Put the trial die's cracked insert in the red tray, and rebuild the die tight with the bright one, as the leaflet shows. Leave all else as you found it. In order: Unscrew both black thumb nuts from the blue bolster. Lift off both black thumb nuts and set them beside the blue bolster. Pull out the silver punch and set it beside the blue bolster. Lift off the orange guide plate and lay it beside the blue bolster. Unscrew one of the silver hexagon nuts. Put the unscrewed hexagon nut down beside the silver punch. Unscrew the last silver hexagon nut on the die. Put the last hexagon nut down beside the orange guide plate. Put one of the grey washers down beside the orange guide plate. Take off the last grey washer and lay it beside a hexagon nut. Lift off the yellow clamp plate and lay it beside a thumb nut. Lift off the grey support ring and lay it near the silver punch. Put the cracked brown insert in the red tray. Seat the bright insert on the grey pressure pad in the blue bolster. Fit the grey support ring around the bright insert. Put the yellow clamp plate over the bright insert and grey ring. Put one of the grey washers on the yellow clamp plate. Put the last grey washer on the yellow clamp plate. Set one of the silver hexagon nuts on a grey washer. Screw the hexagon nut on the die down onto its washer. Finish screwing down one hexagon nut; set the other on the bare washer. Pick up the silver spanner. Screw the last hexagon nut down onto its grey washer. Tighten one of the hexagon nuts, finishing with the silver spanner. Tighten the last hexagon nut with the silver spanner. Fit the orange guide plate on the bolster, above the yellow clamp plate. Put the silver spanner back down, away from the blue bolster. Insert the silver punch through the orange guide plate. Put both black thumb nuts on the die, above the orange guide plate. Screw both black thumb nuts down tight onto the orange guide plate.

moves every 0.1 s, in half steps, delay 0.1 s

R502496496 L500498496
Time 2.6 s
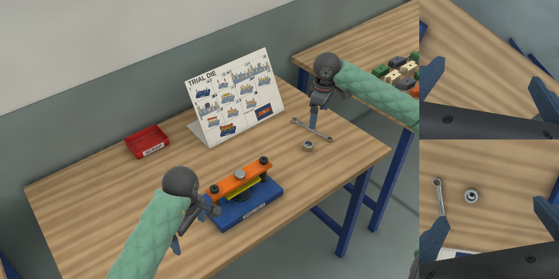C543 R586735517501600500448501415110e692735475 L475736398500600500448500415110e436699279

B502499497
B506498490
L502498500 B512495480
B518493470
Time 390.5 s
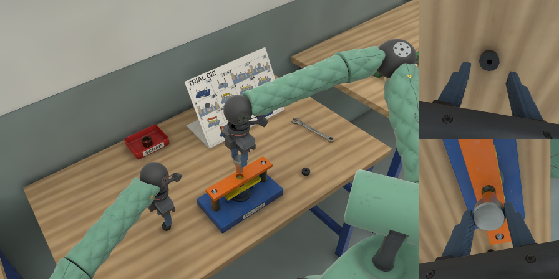C543 R513740473500600500557500418039e634668502 L447779444500600500558500418048e395729330

hold
hold
R504494500
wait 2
R504498498 L504500498
R502512498 L502514498500498500500
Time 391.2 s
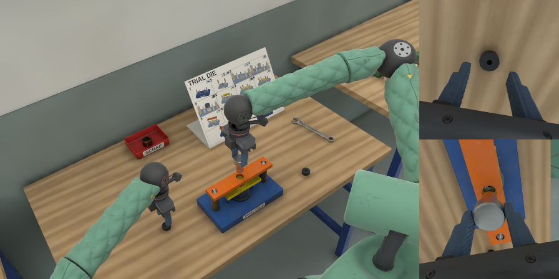C543 R513740473500600500557500418039e635668502 L447779444500600500558500418048e395729330

R502526498 L502532498
R502528500 L502542498
R502520500 L502544498
R502514498e488512505 L502534498
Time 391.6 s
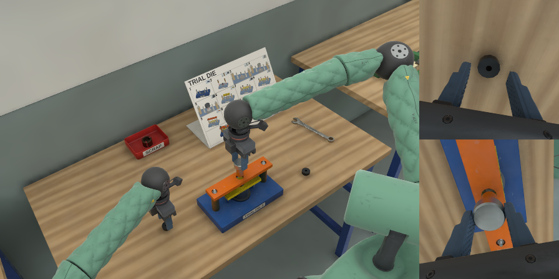C543 R513746473500600500557500418039e634671504 L447785444500600500558500419048e395731330

R504510496e490508504 L502522498
hold
hold
R502496500
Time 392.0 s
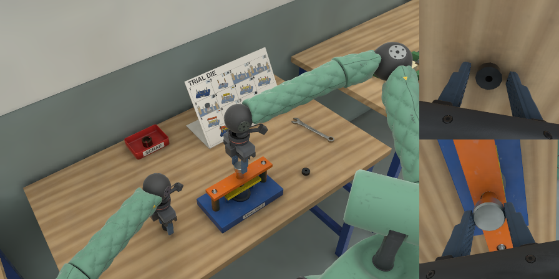C543 R513749473500600500557500418039e633671504 L447791444500600500558500419048e395733329

L502498500500500500460
L502498500500500500460
L502496498500500500460
L504496498
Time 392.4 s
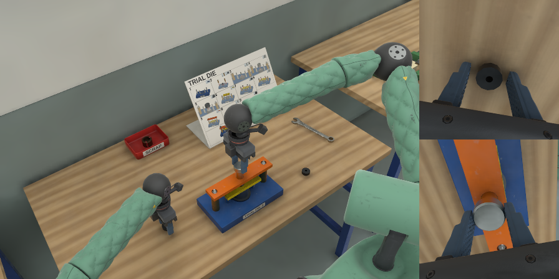C543 R513749473500600500557500418039e633672504 L447791444500600500558500419048e394733329

hold
R504494498
hold
L502496500500500500471
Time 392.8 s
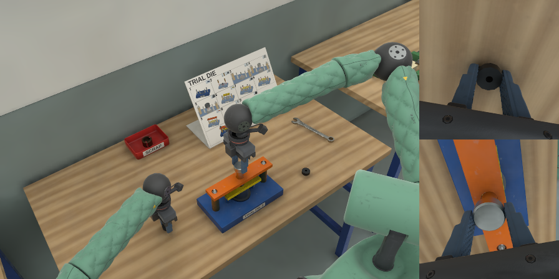C543 R513749473500600500557500418039e633672504 L447791444500600500558500419029e395733329

hold
hold
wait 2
R502506498 L502482498
R502516498 L502466498
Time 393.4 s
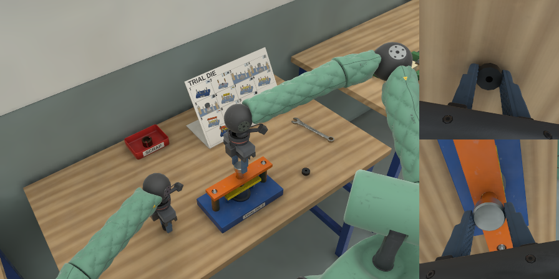C543 R513749473500600500557500418039e633672504 L447791444500600500558500419029e394733330

R502522498 L502448498
R504522500 L502436500e500482508
R504520500 L504432500e500476508
R502520498 L504434498
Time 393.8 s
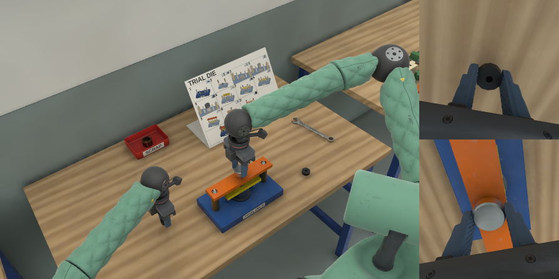C543 R513754473500600500557500418039e632674506 L447781444500600500558500419029e395730329

R502518498e486514505 L502448498
R502512500e488510505 L502464500
R502502500e490508504 L502482500
hold
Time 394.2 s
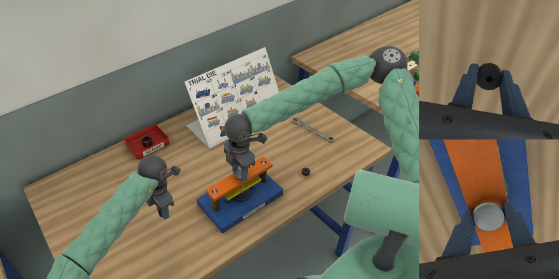C543 R513759473500600500557500418039e631676506 L447771444500600500558500419029e395726330

hold
hold
R502496500
hold
hold
